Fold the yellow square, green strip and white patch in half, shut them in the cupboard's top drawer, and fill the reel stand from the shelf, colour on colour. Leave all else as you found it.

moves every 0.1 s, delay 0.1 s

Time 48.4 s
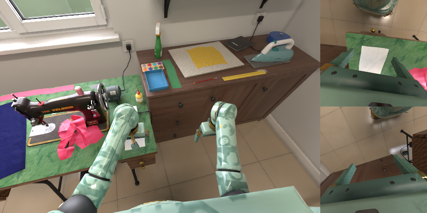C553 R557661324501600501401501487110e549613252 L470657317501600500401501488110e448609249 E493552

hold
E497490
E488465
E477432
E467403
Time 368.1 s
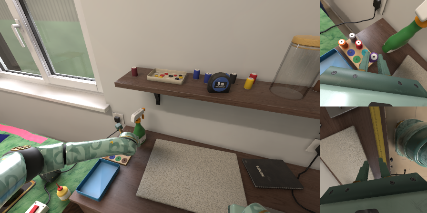C534 R550637283507597524470525408029e549621208 L457646375478574563594499533023e409583305 E518534

L498507503
L500509501
L500509500
L500507500
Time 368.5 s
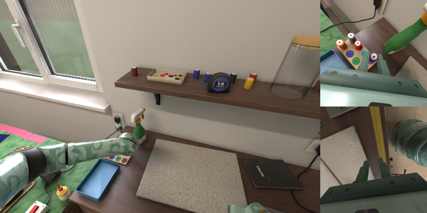C534 R550637283507597524470525408029e549621208 L456649376478575563594500533023e410584305 E518534

L500503499
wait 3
L500500500
hold
L500501500
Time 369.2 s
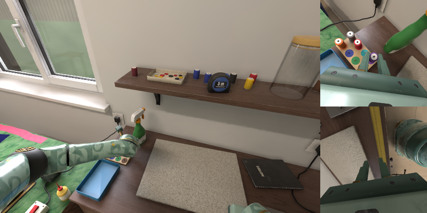C534 R550637283507597524470525408029e549621208 L456651376478575563594500533023e411585305 E518534

L500503500
L500504500
L500504500
L500503500
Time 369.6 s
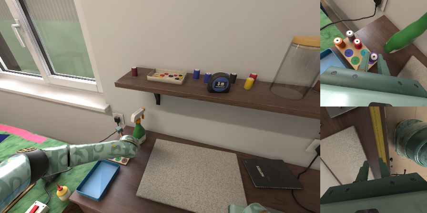C534 R550637283507597524470525408029e549621208 L456652376478575563594500533023e411585305 E518534

L500503499
L500504499
L500504500
L500504500
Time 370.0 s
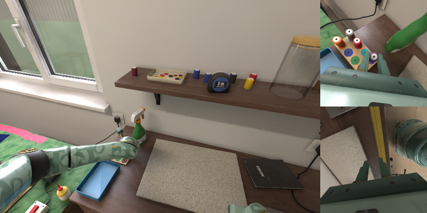C534 R550637283507597524470525408029e549621208 L456654376478575563594500533023e412586304 E518534

L500504499
L500504499
L500503500
L500503500
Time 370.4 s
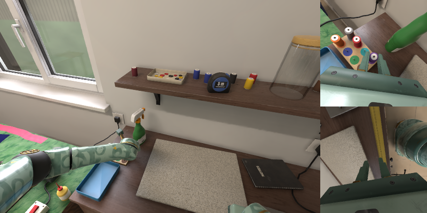C534 R550637283507597524470525408029e549621208 L456656376478575563594500533023e413587304 E518534

hold
L500501499
hold
hold
hold
